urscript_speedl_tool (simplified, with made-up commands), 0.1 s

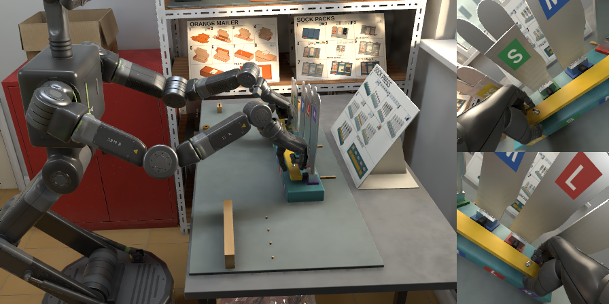R 173 729 1210, 4 100 0, 100 -4 3, 22, tips 15 21 124, 15 73 126, 6 43 73, -10 40 65, -21 39 59. L 162 730 1512, 3 100 0, -100 3 -3, 22, tips 15 -21 124, 16 -73 126, 7 -43 74, -10 -41 63, -22 -40 58. Base. Camera 807, -2 48 87, 100 4 0

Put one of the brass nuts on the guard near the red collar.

right: speedl(in_tool([-0.006, -0.039, -0.063, 0.00, 0.00, 0.00]), a=5)
right: rq_move(195)
right: set_thumb([0.000, 0.000, 0.000])
right: set_index([0.000, 0.000, 0.000])
right: set_middle([0.000, 0.000, 0.000])
right: set_ring([0.000, 0.000, 0.000])
right: set_little([0.000, 0.000, 0.000])
left: speedl(in_tool([-0.001, 0.037, -0.065, 0.00, 0.00, 0.00]), a=5)
left: rq_move(196)
left: set_thumb([0.000, 0.000, 0.000])
left: set_index([0.000, 0.000, 0.000])
left: set_middle([0.000, 0.000, 0.000])
left: set_ring([0.000, 0.000, 0.000])
left: set_little([0.000, 0.000, 0.000])
set_base([0.000, 0.000, 0.00])
